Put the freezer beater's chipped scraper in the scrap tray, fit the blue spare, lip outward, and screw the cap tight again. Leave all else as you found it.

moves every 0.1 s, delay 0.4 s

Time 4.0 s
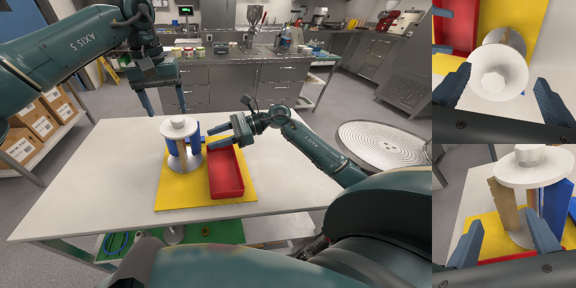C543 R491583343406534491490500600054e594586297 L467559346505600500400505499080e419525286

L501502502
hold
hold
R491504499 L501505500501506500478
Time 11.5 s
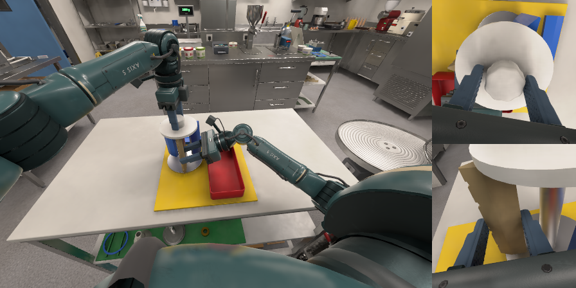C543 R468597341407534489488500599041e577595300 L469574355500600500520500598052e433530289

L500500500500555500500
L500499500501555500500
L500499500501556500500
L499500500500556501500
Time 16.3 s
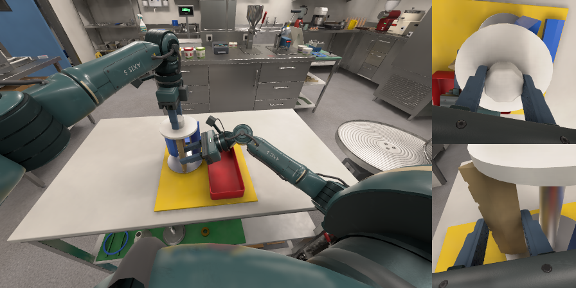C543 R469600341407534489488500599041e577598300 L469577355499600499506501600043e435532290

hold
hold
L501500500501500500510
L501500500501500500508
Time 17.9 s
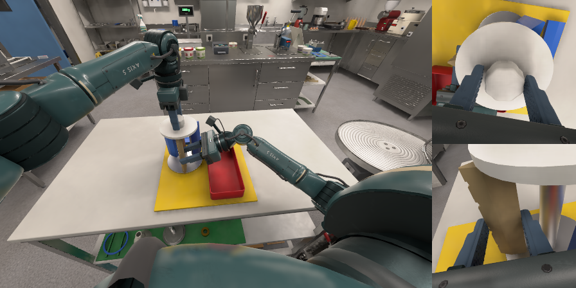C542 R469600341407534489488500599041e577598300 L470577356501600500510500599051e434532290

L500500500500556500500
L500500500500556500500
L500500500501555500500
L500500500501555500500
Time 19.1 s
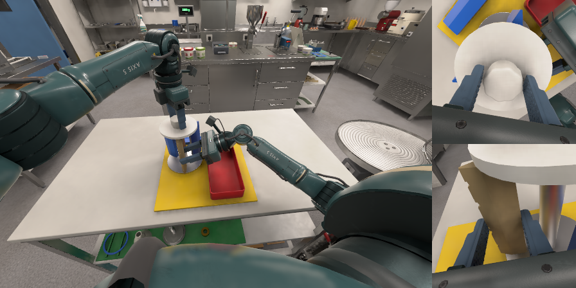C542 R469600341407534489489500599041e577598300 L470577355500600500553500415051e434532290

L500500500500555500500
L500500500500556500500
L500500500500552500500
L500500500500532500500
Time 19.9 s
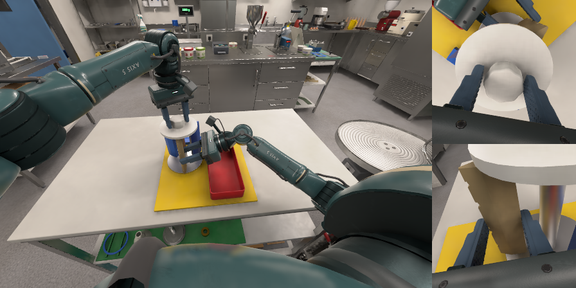C542 R469600341407534489489500599041e577598300 L470577355500600500414500449051e434531290

L500500500500499500460
L500500500500500500460
L500500500500500500490
L500500500500496500490
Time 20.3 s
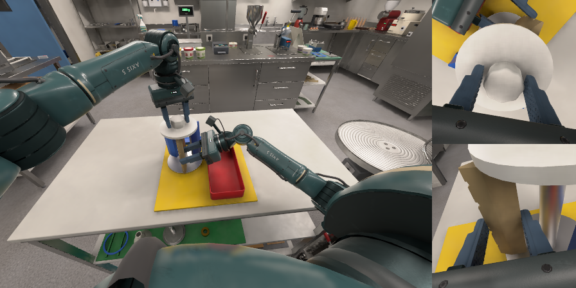C542 R469600341407534489489500599041e577598300 L470577355500600500412500453051e434531290

L500500500500477500490
L500499500500457500500
L500499500500447500500
L500499500500445500500e502503500
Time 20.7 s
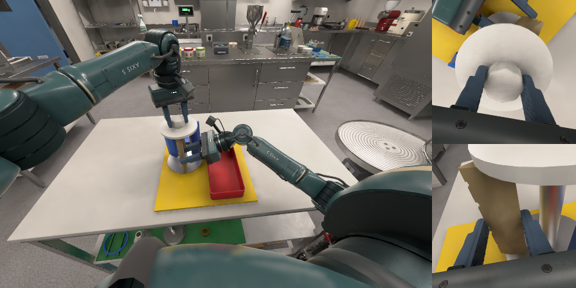C542 R469600341407534489489500599041e577598300 L470577355500600500412500452043e434532290

L500499500500444499500
L500499500500444499500
L500499500500445499500
L500499499500445500500
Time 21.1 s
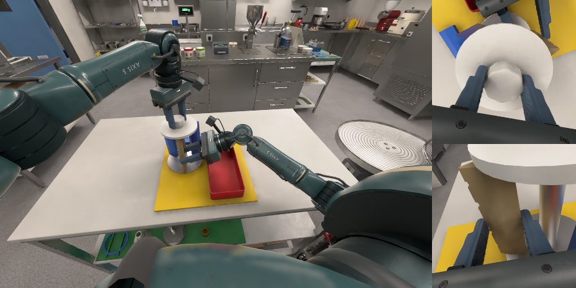C543 R469600341407534489488500599041e577598300 L470577355499600500458500409043e434531290

L500499499500444500500
L500499499500444500500
L500499499500445499500
L500499499500445499500
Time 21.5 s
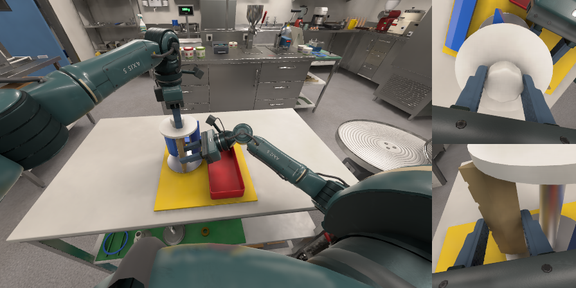C543 R468597341407534489488500599041e577595300 L469573355500600500538500408043e434529289

L500499499500445499500
L501500499499444499500
L501499498499444499500
L501499498500445498500
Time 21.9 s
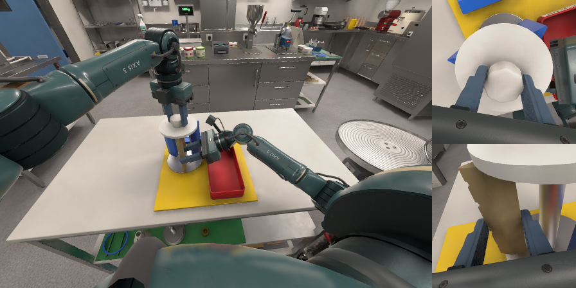C543 R468597341407534489488500599041e577595300 L469573355500600500594500465043e434529289

L501500499500445498500
L501500499500445498500
L502500499500445498500
L502500499501445498500
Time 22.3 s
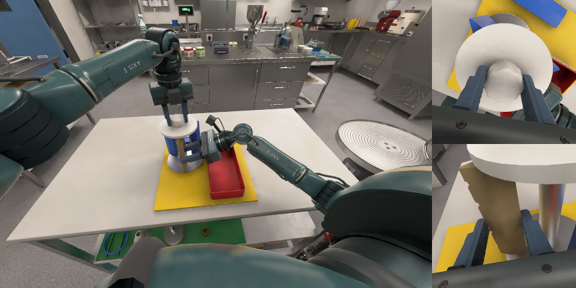C543 R468597341407534489488500599041e577595300 L469573355499600500589501546043e435529289

L502500500501445498500e496504500
L502500500501444499500
L501500500501444499500
L501500500501448499500
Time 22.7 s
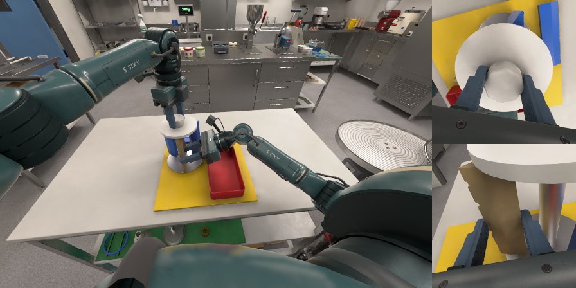C543 R468597341407534489488500599041e577595300 L469573355499600499527501596043e434529289

L501500500501468500500
L501500500501489500500
hold
hold
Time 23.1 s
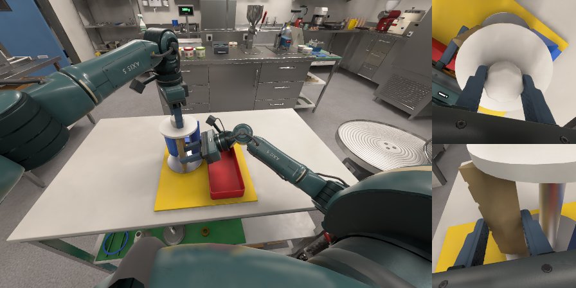C543 R469597341407534489488500599041e577595300 L469574355500600499447501585043e434530289

L501500500501500500510
L501500500501500500509
hold
hold
hold
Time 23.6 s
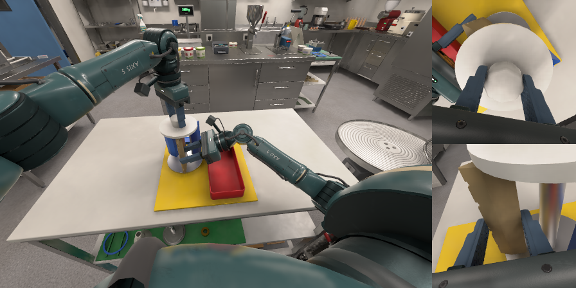C543 R469597341407534489488500599041e577595300 L469573355501600499432501574043e434530289

hold
L499500501500504501500
L500500501500523501500
L500500500500543500500
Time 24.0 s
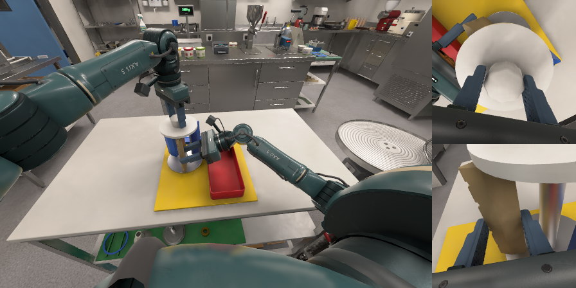C543 R469597341407534489488500599041e577595300 L469573355501600500432501573051e433530289

L500500500500553500500
L500500500500555500500
L501500500501556501500
L500500500501556501500
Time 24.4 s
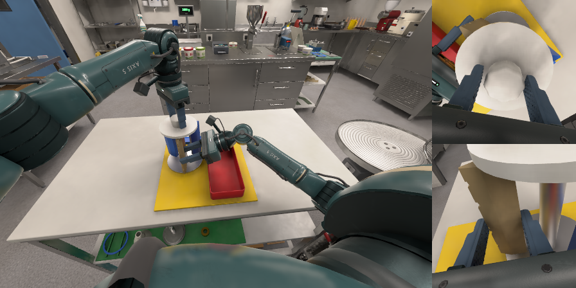C543 R469597341407534489488500599041e577595300 L469573355500600500443500582052e434530289

L499499500500556500500
L500499500500555500500
L501500500500555501500
L500500500500556501500
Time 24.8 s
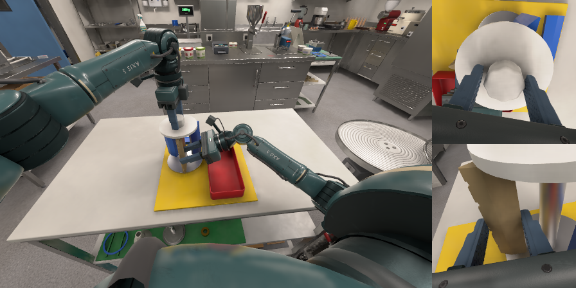C543 R468597341407534489488500599041e577595300 L469574355500600500520500598052e434529289

L500500500500556500500
L499500500500555500500
L499500500501555500500
L500500500501556500500
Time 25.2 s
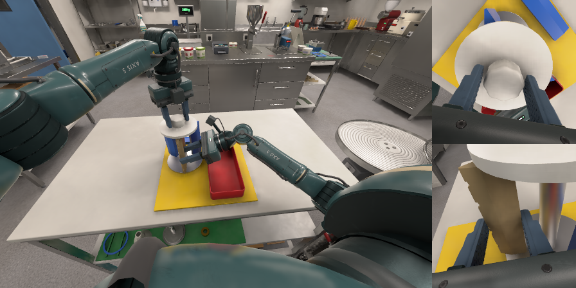C543 R468597341407534489488500599041e577595300 L469573355500600499586500552052e434529289

L500500500500556501500
L500500500500555501500
L500500500500555500500
L500500500500556500500
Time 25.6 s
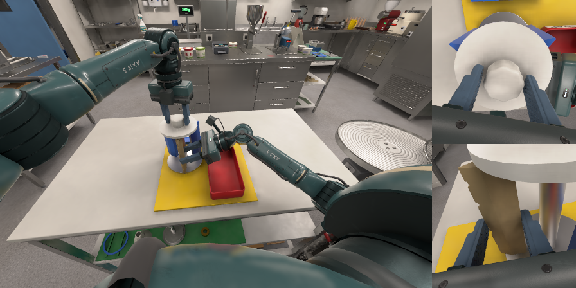C543 R468597341407534489488500599041e577595300 L469573355500600499598500482052e434529289

L500500500500556500500
L501500500500555501500
L500500500500555501500
L500500500500555500500
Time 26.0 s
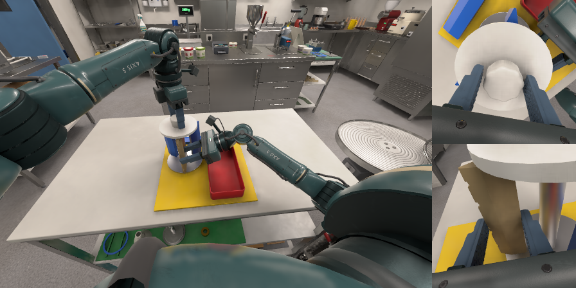C543 R468597341407534489488500599041e576595300 L469573355500600500544500410052e434529289

L500500500500556500500
L500500500500552500500
L500500500500532500500
L500500501500512500500
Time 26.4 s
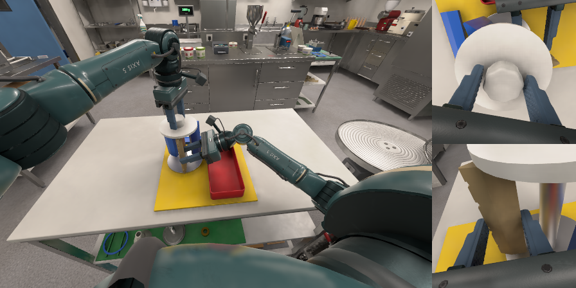C543 R468597341407534489488500599041e577595300 L469573355499600500464500407052e434529289

hold
L500500500
hold
L500500500500499500460
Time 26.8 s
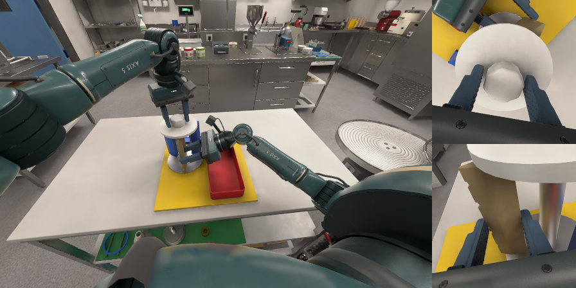C543 R468597341407534489488500599041e576595300 L469573355500600500413500450052e433529289

L500500500500499500460
L500500500500500500460
L500500500500500500490
L500500500500496500490
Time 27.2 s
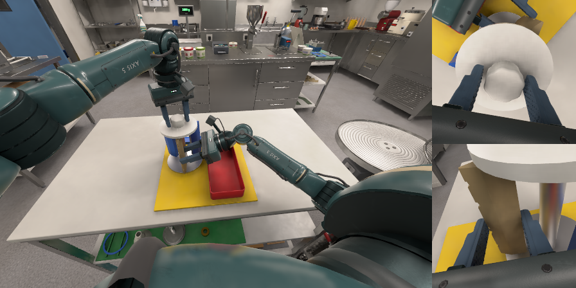C543 R468597341407534489488500599041e577595300 L469573355500600500412500452052e434529289

L500500500500477500490
L500500500500457500500
L500500500500447500500
L500500500500445499500
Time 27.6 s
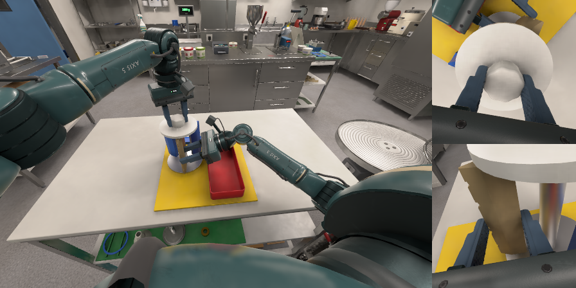C543 R468597341407534489488500599041e577595300 L469573355500600500413500451043e434529289

L500500500500445499500
L500500500500444499500
L500500500500444499500
L500500500500445499500e499504500
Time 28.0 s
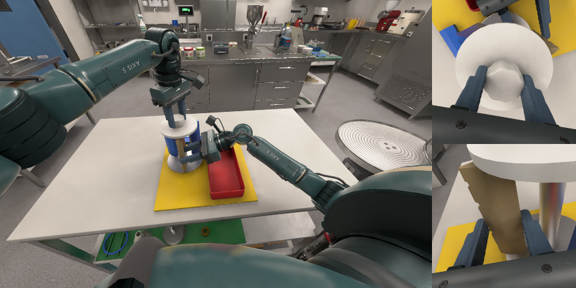C543 R468597341407534489488500599041e576595300 L469573355499600500458500409043e434528289

L500500499500445499500
L500500499500445499500
L500500499500444500500
L500500499500444499500
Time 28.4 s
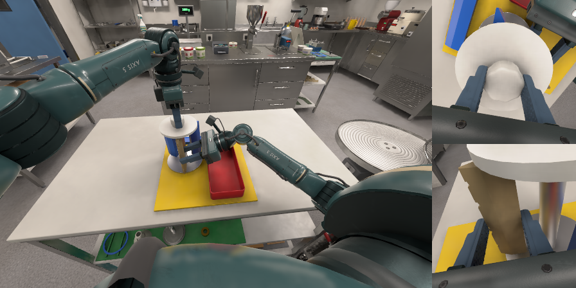C543 R468597341407534489488500599041e576595300 L469573355499600500539500408043e434528289

L501500499500445499500
L501500499499445499500
L501500499499445499500
L501500499500444499500
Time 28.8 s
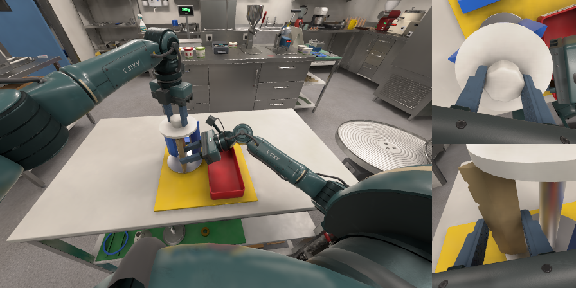C543 R468597341407534489488500599041e576595300 L469573355500600500594500466043e434529289

L501500499500444498500
L501500499500445498500
L501500500500445498500
L501500500501444498500
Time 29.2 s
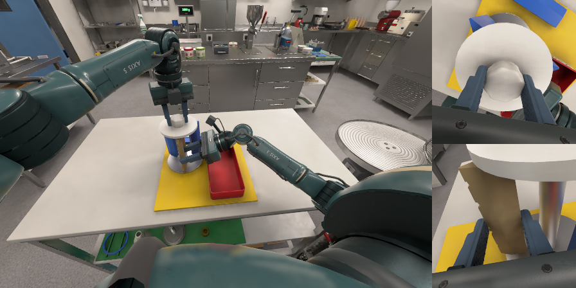C543 R468597341407534489488500599041e577595300 L469573355499600500589501546043e434529289

L501500500501444498500
L501500500501445499500
L501500500501445499500
L501500500501448499500
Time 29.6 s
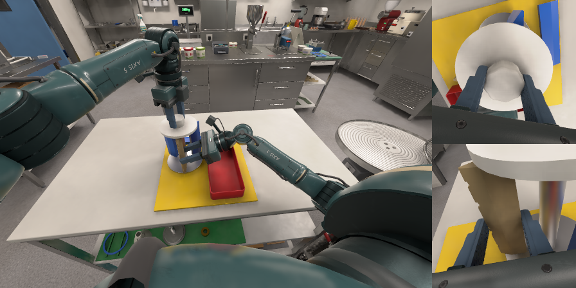C543 R468597341407534489488500599041e577595300 L469573355499600499526501596043e435529289

L501500500501467500500
hold
hold
L501500500501500500500
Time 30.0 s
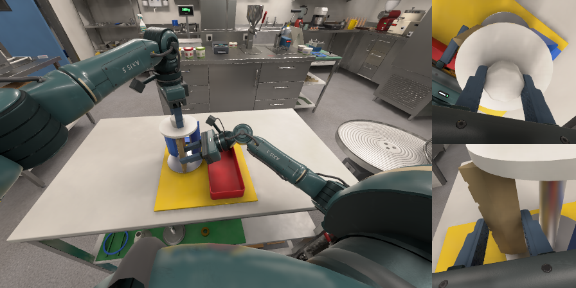C543 R469597341407534489488500599041e577595300 L469573355500600499447501585043e434529289

hold
hold
L501500500501501500510
L501500500501501500509
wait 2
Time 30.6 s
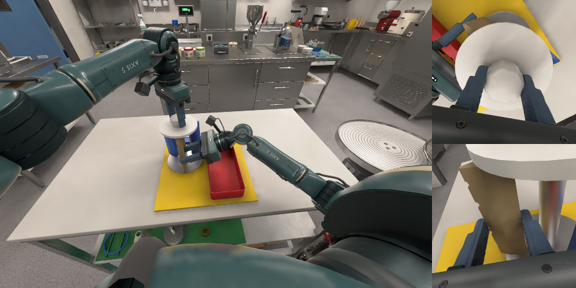C543 R469597341407534489488500599041e577595300 L469573355500600500432501573043e434529289

L499500501500504500500
L499500500500523500500
L500500500500543501500
L500500500500553501500
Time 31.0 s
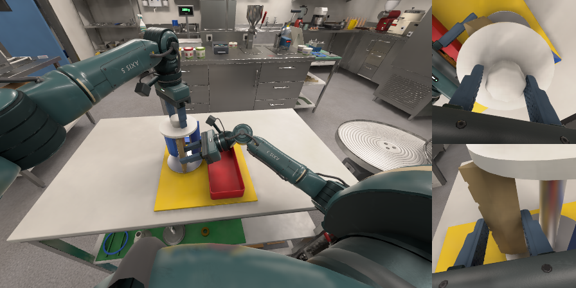C543 R468597341407534489488500599041e576595300 L469573355500600500432500573052e433529289

L500500500500556500500
L500500500500556500500
L500500500501555500500
L501500500501555501500
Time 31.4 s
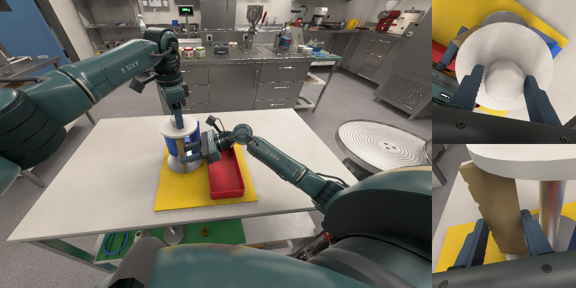C543 R468597341407534489488500599041e577595300 L469573355500600500459500591052e433529289

L500500500500556501500
L500500500500556501500
L500500500500556500500
L500500500500556500500
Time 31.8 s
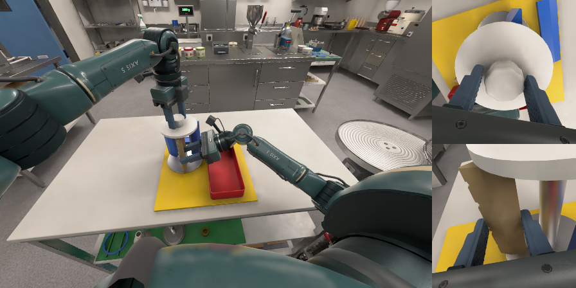C543 R468597341407534489488500599041e577595300 L469573355501600500549500587052e434529289

L500500500500555500500
L500500500500555501500
L500500500501556501500
L500500500500556500500
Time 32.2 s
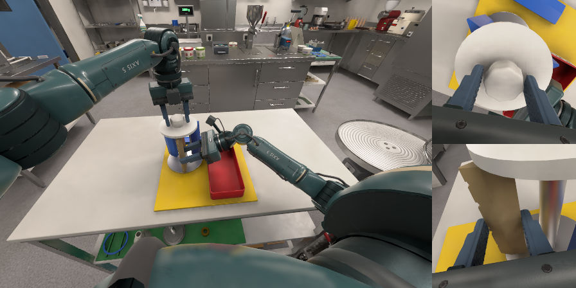C543 R468597341407534489488500599041e576595300 L469573355500600499597500523052e434529289

L499500500500555500500
L500500500500555500500
L500500500500556500500
L501500500500556501500
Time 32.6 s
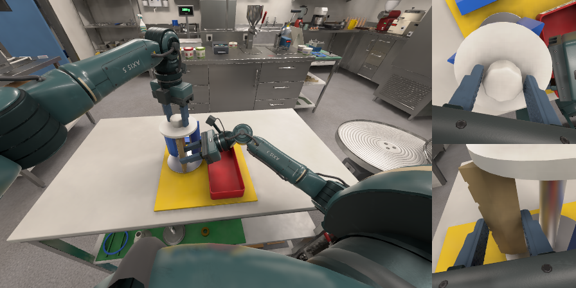C543 R468597341407534489488500599041e576595300 L469573355499600500583500444052e434529289

L500500500501556501500
L500500500500555500500
L499500500500555500500
L500500500500556500500
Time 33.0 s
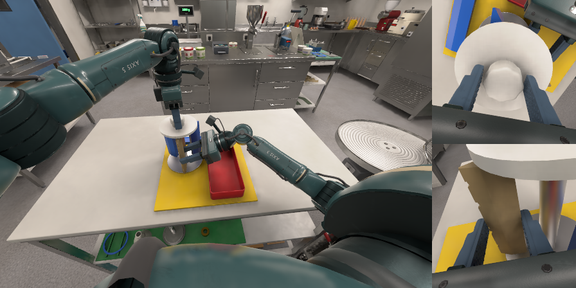C543 R468597341407534489488500599041e577595300 L469573355500600500514500401052e434529289

L500500501500552501500
L500500500500532501500
L500500500500512500500
hold
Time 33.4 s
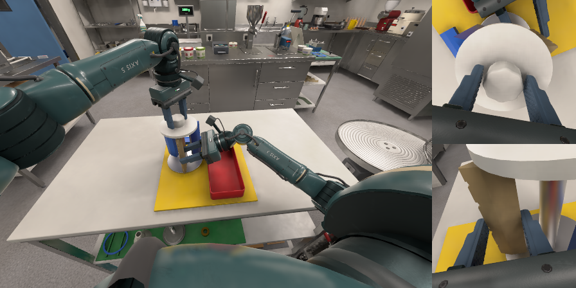C543 R468597341407534489488500599041e577595300 L469573355500600500437500422052e433528289

hold
L501500500500500500460
L500500500500500500460
L500500500500500500460
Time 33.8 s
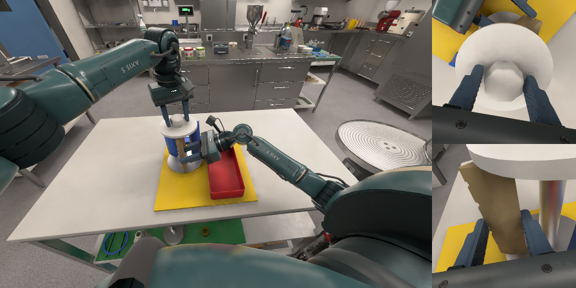C543 R468597341407534489488500599041e576595300 L469573355500600500412500453052e433528289

L500500500500499500460
L500500500500496500490
L500500500500477500490
L500499500500456500490
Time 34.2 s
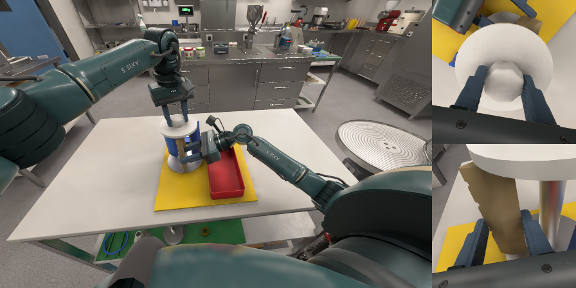C543 R468597341407534489488500599041e577595300 L469573355500600500412500453043e433528289

L500499500500447500500
L500499500500445499500e501503502
L500499500500444499500
L500499500500444499500
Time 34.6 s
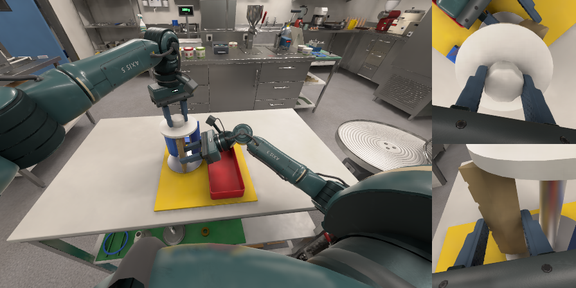C543 R468597341407534489488500599041e577595300 L469573355500600500425500434043e433528289

L500499500500445499500
L500499500500445499500
L500499499500445499500
L500499499500444499500
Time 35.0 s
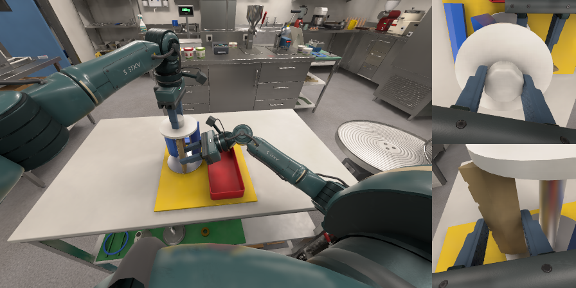C543 R469600341407534489488500599041e577598300 L470576355499600500498500400043e434532290

L500499499500444499500
L500499499500445499500
L500499499500445499500
L501500499500445499500
